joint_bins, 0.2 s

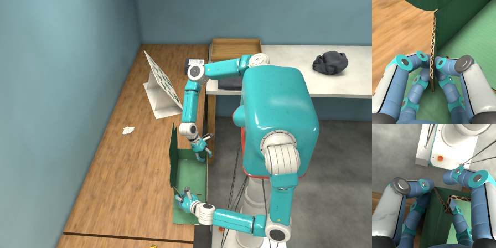R joints 71 30 -110 91 102 -56 6, 284 -141 846, -43 0 -90, 46 86 -21, 19, tips 0 -9 122, 23 0 121, 0 23 122, -13 0 122. L joints -10 14 -16 99 65 -37 72, 396 141 863, 62 -66 -42, -32 -70 63, 0, tips 0 5 121, 8 0 121, 0 -8 122, -7 0 122. Torso joints 594. Base. Camera 249 984 2102, 9 -74 -67, -100 -8 -4

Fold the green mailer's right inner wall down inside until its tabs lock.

128 128 128 128 128 128 128 28 128 128 128 127 128 127 128 127 127 129 128 128 128 128 128 128 128 128 128 0 128 128 128 128 128 128 128 128 128 128 128 128 128 128 128 128
